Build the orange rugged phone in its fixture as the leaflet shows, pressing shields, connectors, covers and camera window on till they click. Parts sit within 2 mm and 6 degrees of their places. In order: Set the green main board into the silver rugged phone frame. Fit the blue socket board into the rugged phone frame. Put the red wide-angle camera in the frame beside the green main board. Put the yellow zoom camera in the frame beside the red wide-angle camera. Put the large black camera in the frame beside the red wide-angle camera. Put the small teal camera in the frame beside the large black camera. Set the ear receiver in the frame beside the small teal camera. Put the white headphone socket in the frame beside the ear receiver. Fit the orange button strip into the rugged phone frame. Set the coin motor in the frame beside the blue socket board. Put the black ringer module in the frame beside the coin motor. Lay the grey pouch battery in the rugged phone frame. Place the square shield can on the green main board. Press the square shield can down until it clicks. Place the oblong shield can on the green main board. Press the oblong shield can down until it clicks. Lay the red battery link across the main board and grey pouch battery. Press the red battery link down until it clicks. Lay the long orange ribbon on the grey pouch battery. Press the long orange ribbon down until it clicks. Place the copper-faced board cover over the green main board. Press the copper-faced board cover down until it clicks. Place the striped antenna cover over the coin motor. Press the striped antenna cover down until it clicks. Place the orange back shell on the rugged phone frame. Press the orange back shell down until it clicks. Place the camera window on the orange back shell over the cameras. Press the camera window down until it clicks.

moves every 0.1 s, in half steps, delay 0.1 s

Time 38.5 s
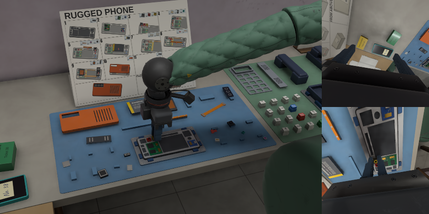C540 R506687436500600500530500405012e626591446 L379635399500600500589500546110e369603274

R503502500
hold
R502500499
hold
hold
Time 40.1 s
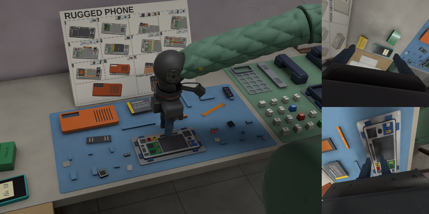C540 R519681440500600500533500406025e644590443 L379635399500600500589500546110e369603275

R609496534500492500500e599524475
R610498535502492499500e601526471
R608498535502492499500e598528468
R612502537500492500500e599530462
R606506534499492498500e584530464
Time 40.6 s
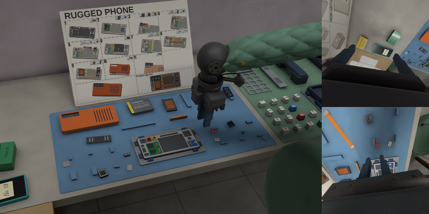C540 R547681449499600500540501408025e672596433 L379635399500600500589500546110e369603274

R587510526
R559514518500496500500
R530514508
R510512502502500499500
hold
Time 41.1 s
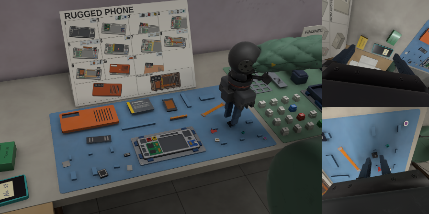C540 R564684454499600500544500410025e684602427 L380635399500600500589500546110e369603275

hold
hold
hold
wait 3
R499498498
hold
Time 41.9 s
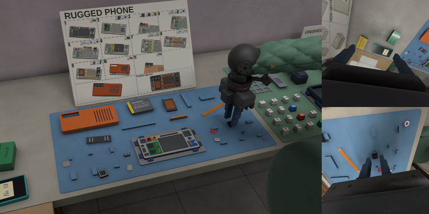C540 R563685454500600500544500410025e684602427 L380635399500600500589500546110e369603275

hold
hold
R502506499
R502514499
R502514499
R500508500
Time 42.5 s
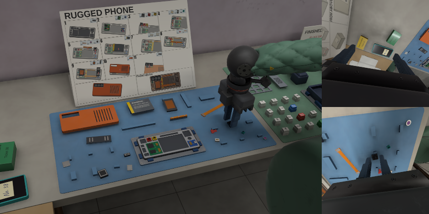C540 R563687454500600500544500410025e684603428 L380635399500600500589500546110e369603275

hold
hold
R500498497500500500488
hold
hold
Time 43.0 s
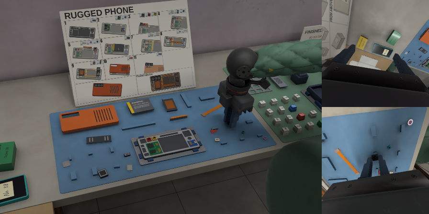C540 R563688454500600500544500410016e683603428 L380635399500600500589500546110e369603275

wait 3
R502488499
R497478497
R477470491e470480514
R452470483500502500500e447472526
R423470473500504500500e420466538
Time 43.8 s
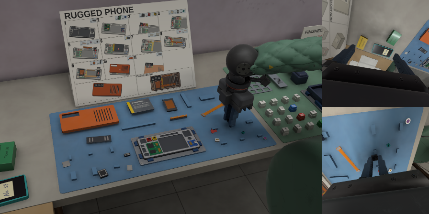C540 R560684453500600500543500410016e679599430 L380634399500600500589500546110e369603274

R405474467500506500500e399470545
R393482462500506500500e388470547
R394492461500506500500e385476544
R394496461500508500500e380480540
R397498464501508502500e383486535
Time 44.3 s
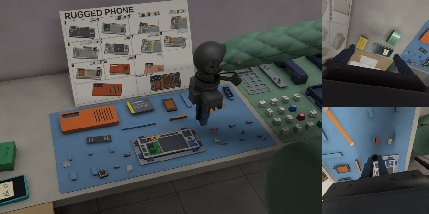C540 R534680445501600500538500408016e653591440 L379635399500600500589500546110e369603275

R397498464500506503500e384488529
R395498462500506503500e380492525
R397506464500506500500e377500522
R400514464500506500500e379506518
R420520473e401510512
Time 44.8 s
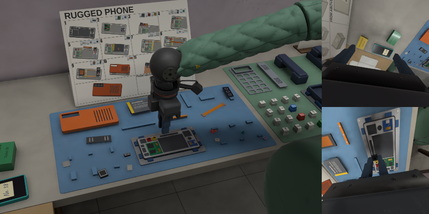C540 R506681436501600500533500406016e623588446 L379635399500600500589500546110e369603274

R445522481501504502500
R475520489
R495514497
hold
R503500500
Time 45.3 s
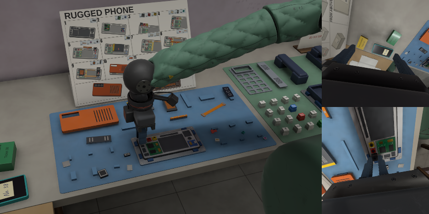C540 R496686432501600500530500405016e614589447 L380635399500600500589500546110e369603275

hold
hold
hold
hold
R504496499
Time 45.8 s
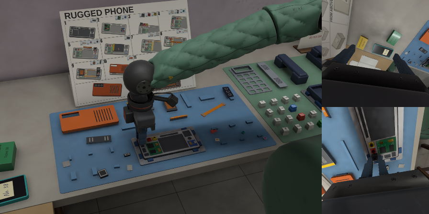C540 R495687432501600500530500405016e614589447 L379635398500600500589500546110e369603274

R506496501
hold
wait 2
R502500499
hold
hold
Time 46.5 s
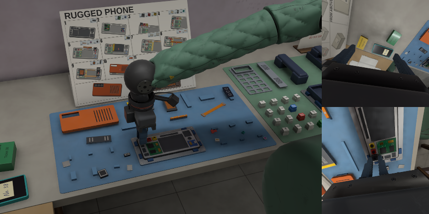C540 R496687433501600500530500405016e614590447 L379635399500600500589500546110e369603274

R502500499
hold
R504500499
R504500499
R503502500
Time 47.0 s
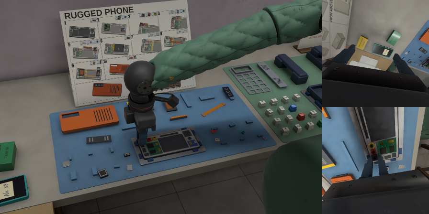C540 R496687432500600500530500405016e614590447 L379635399500600500589500546110e369603274

hold
hold
hold
hold
R504498499500500500510
R504498499500500500504
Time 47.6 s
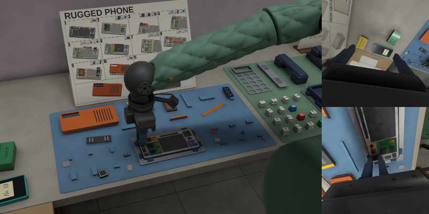C540 R496688433501600500531500405017e614590447 L379635399500600500589500546110e369603275

R504494499
R502484499
R517474502500496500500
R542472507500492500500
R576472512500486500497e571500495
